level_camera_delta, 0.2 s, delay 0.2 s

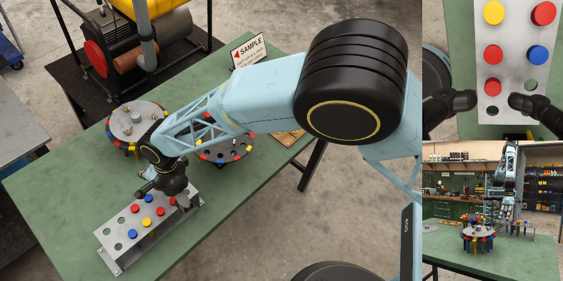R -116 888 446, 0 100 0, -65 0 76, 36, tips 0 -31 158, 30 124 157, 0 29 160, -30 123 159. Base. Camera 1036, 0 80 59, 100 0 0

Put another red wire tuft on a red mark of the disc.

R500513500500500500499t500500500i500500500m500499500r500503498 B500500500
